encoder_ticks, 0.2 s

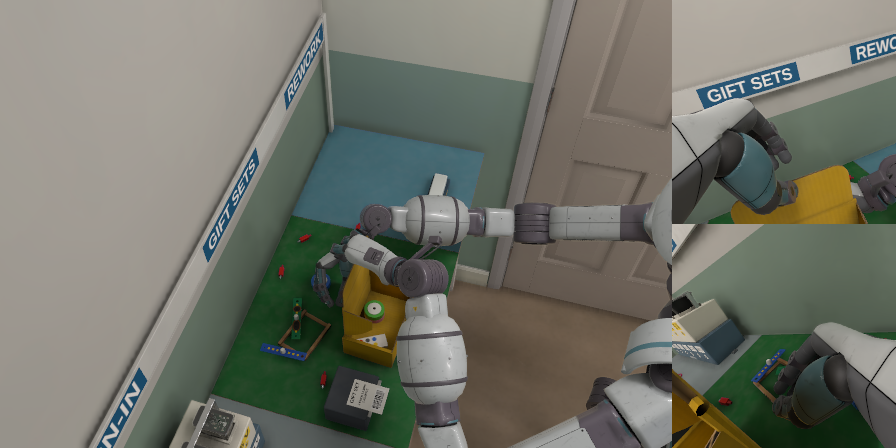R joints 77 11 -39 62 85 -56 10, 878 125 75, -34 75 -57, 91 42 0, 4, tips 21 46 153, 30 70 155, 6 71 154. L joints 83 43 -43 117 31 -71 63, 808 120 315, 41 -31 -86, -91 -8 -41, 26, tips 22 -35 153, 30 -81 154, 6 -82 154. Torso joints 432. Camera 378 973 1686, 30 -53 -79, -90 -43 -5
2929,2177,1601,2749,3018,1408,2162,4,21,46,153,30,70,155,6,71,154,2991,2539,1557,3385,2406,1235,2768,26,22,-35,153,30,-81,154,6,-82,154,432

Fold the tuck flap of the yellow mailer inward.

2915,2188,1600,2781,3013,1408,2178,4,22,46,153,30,70,155,6,71,155,2971,2539,1555,3388,2380,1246,2778,23,22,-38,153,30,-79,154,6,-79,154,432
